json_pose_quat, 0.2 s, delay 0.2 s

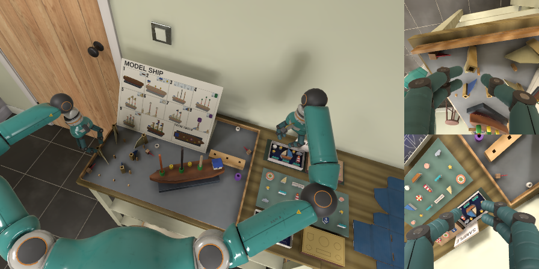R 486 -544 1046, 1 0 -100, 83 55 1, 29, tips 0 -24 145, 12 23 147, -12 23 147. L 528 215 905, -15 -28 -95, 85 -52 2, 27, tips 0 23 146, 12 -21 147, -12 -22 147. Base. Camera -24 -144 1839, 55 -8 -83, -2 -100 8
{"right": {"position": [0.486, -0.544, 1.046], "rotation": [0.005, 0.474, 0.880, 0.004], "gripper": 0.029, "thumb": [0.000, -0.024, 0.145], "index": [0.012, 0.023, 0.147], "middle": [-0.012, 0.023, 0.147]}, "left": {"position": [0.528, 0.215, 0.905], "rotation": [0.087, 0.861, 0.483, -0.136], "gripper": 0.027, "thumb": [0.000, 0.023, 0.146], "index": [0.012, -0.021, 0.147], "middle": [-0.012, -0.022, 0.147]}, "base": [0.000, 0.000, 0.000]}

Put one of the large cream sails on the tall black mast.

{"right": {"index": [0.012, 0.024, 0.147], "middle": [-0.012, 0.022, 0.147]}, "left": {"position": [0.529, 0.215, 0.882], "index": [0.012, -0.022, 0.147], "middle": [-0.012, -0.022, 0.146]}}
